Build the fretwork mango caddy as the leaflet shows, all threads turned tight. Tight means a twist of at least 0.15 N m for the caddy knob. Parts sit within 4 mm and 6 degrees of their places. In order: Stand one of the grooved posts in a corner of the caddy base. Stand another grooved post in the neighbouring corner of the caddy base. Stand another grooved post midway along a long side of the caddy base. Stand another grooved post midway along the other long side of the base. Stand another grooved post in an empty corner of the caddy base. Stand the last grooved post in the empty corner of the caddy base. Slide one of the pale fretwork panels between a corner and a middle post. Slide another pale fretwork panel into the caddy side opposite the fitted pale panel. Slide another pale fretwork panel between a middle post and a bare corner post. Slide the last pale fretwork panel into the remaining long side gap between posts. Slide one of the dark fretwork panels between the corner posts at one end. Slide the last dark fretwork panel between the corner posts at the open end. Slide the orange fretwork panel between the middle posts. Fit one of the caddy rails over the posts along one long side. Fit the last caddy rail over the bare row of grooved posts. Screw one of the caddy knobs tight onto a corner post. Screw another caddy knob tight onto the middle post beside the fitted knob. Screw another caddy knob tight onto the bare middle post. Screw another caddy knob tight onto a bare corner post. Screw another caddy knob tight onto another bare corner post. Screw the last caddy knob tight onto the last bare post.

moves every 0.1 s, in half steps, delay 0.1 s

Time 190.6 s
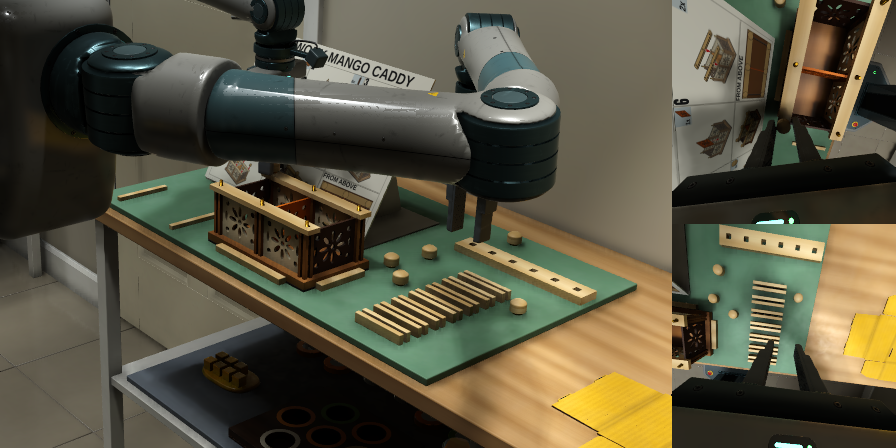C522 R550644610500600500567500426038e545583525 L478654693500600500457500410031e411578745

L497496501500372500500
L496496500500368500500
L496498500500366500500e500494500
L497498501501364498500
L497498501501364498500
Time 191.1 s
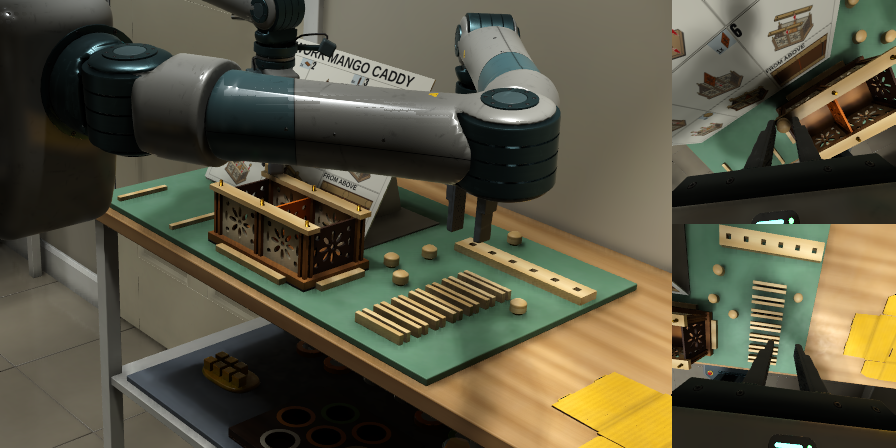C522 R550644610500600500567500426038e545583525 L478654693500600500540500408031e411577745

L498498499500364500500e504492497
L498498499500364500500
L498496499500364500500
L498496499500364500500e501488498
L496498500500366500500
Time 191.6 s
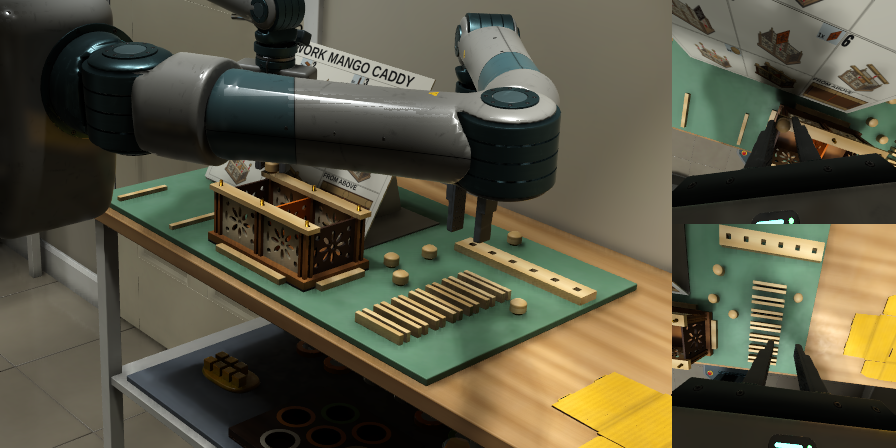C522 R550644610500600500567500426038e545583525 L478653693500600500597500476031e411575744

L496498500500372500500
L496498500500406500500
L497498501501444498500
hold
L497498501500492500469
